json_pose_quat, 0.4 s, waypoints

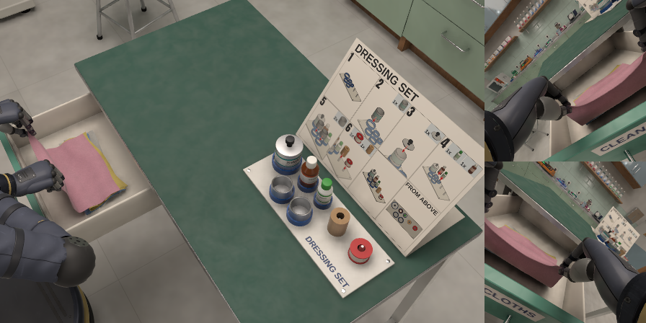R 366 -52 811, 34 0 -94, 94 0 34, 0, tips 14 40 125, 17 51 125, 6 45 63, -10 43 56, -22 42 51. L 382 146 812, 34 -6 -94, -92 16 -35, 0, tips 14 -40 125, 17 -51 126, 6 -45 63, -10 -43 56, -22 -42 51. Base. Camera 305 -891 1895, 35 46 -82, 79 -61 0
{"right": {"position": [0.366, -0.052, 0.811], "rotation": [0.123, 0.696, 0.697, 0.123], "gripper": 0.000, "thumb": [0.014, 0.040, 0.125], "index": [0.017, 0.051, 0.125], "middle": [0.006, 0.045, 0.063], "ring": [-0.010, 0.043, 0.056], "little": [-0.022, 0.042, 0.051]}, "left": {"position": [0.382, 0.146, 0.812], "rotation": [0.115, -0.633, 0.753, -0.134], "gripper": 0.000, "thumb": [0.014, -0.040, 0.125], "index": [0.017, -0.051, 0.126], "middle": [0.006, -0.045, 0.063], "ring": [-0.010, -0.043, 0.056], "little": [-0.022, -0.042, 0.051]}, "base": [0.000, 0.000, 0.000]}

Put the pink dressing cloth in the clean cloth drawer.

{"right": {"position": [0.448, -0.059, 0.767], "rotation": [-0.014, 0.705, 0.709, -0.013], "thumb": [0.017, 0.061, 0.118], "index": [0.020, 0.033, 0.118], "ring": [-0.011, 0.042, 0.056], "little": [-0.021, 0.041, 0.051]}, "left": {"position": [0.454, 0.141, 0.765], "rotation": [-0.009, -0.643, 0.765, 0.019], "thumb": [0.017, -0.061, 0.117], "index": [0.020, -0.031, 0.117], "middle": [0.006, -0.044, 0.063], "little": [-0.021, -0.042, 0.051]}}
